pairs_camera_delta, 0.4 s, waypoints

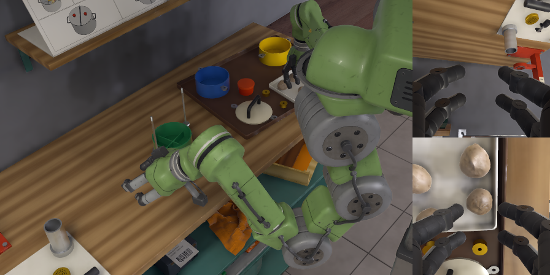R 304 -165 1563, 6 74 67, 59 51 -62, 38, tips 18 -27 147, 18 27 147, -18 27 147, -18 -27 147. L -131 89 991, -58 25 77, -54 59 -60, 35, tips 18 26 147, 18 -26 146, -18 -26 146, -18 26 146. Base. Camera 997, -6 -74 -67

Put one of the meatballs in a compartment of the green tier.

R: position x=+1 y=+10 z=+10 rotation rx=+0.1 ry=+0.0 rz=+0.1 grip=+1 thumb thumb_x=+0 thumb_y=+0 thumb_z=+0 index index_x=+0 index_y=+0 index_z=+0 middle middle_x=+0 middle_y=+0 middle_z=+0 ring ring_x=+0 ring_y=+0 ring_z=+0 | L: position x=+0 y=+0 z=+0 grip=+1 thumb thumb_x=+0 thumb_y=+1 thumb_z=+0 index index_x=+0 index_y=+0 index_z=+1 middle middle_x=+0 middle_y=+0 middle_z=+1 ring ring_x=+0 ring_y=+0 ring_z=+1 | base forward=+0 left=+0 turn_left=+0.0
